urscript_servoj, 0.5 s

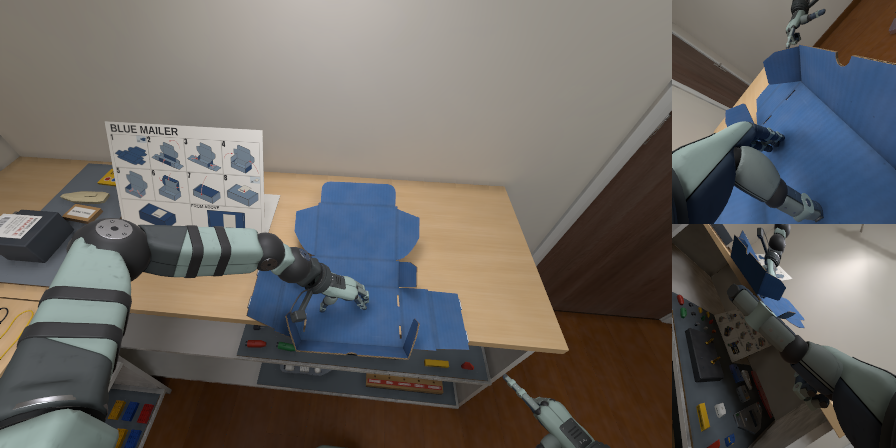R joints 50 76 35 94 -67 -15 -113, 304 -359 781, 45 25 -86, 71 49 51, 47, tips 103 16 35, 22 117 86, 5 34 54, -9 31 49. L joints 86 29 62 92 23 -5 -105, 466 25 833, 1 -2 -100, -20 98 -2, 81, tips 12 10 103, 17 -88 105, 3 -90 105, -10 -90 102. Torso joints 781. Base. Head 6 49. Camera 129 7 1512, 66 7 -75, 11 -99 0
servoj([0.8646, 1.3307, 0.6184, 1.6372, -1.1672, -0.2536, -1.9778]) # right
rq_move(107) # right
set_thumb([0.103, 0.016, 0.035]) # right
set_index([0.022, 0.117, 0.086]) # right
set_middle([0.005, 0.034, 0.054]) # right
set_ring([-0.009, 0.031, 0.049]) # right
servoj([1.4939, 0.4977, 1.0795, 1.6132, 0.3994, -0.0867, -1.8331]) # left
rq_move(0) # left
set_thumb([0.012, 0.010, 0.103]) # left
set_index([0.017, -0.088, 0.105]) # left
set_middle([0.003, -0.090, 0.105]) # left
set_ring([-0.010, -0.090, 0.102]) # left
set_torso([0.781])
set_base([0.000, 0.000, 0.0000])
set_head([0.1053, 0.8467])

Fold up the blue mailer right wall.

servoj([0.7040, 1.2123, 0.6768, 1.6293, -1.3152, -0.2005, -1.9159]) # right
rq_move(105) # right
set_thumb([0.104, 0.016, 0.035]) # right
servoj([1.4949, 0.4813, 1.0743, 1.6006, 0.4193, -0.0875, -1.8221]) # left
set_thumb([0.013, 0.010, 0.103]) # left
set_index([0.018, -0.089, 0.103]) # left
set_middle([0.002, -0.092, 0.105]) # left
set_ring([-0.011, -0.091, 0.102]) # left
set_torso([0.779])
set_base([0.000, 0.000, 0.0001])
